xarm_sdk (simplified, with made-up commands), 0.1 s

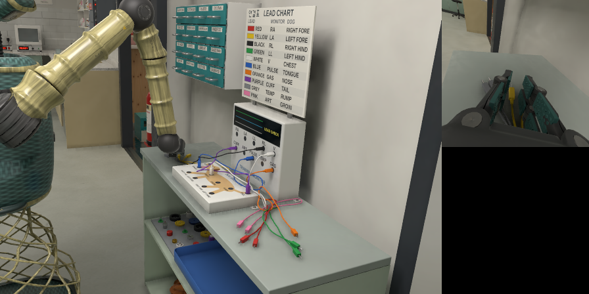R 711 62 805, 50 77 -40, 84 -54 0, 24. Base. Camera 55 -1498 1328, 47 84 -29, 88 -47 4
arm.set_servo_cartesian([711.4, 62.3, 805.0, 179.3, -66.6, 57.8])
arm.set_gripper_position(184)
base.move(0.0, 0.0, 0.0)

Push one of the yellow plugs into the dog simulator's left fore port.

arm.set_servo_cartesian([712.3, 62.5, 803.2, 179.4, -67.2, 62.4])
arm.set_gripper_position(160)
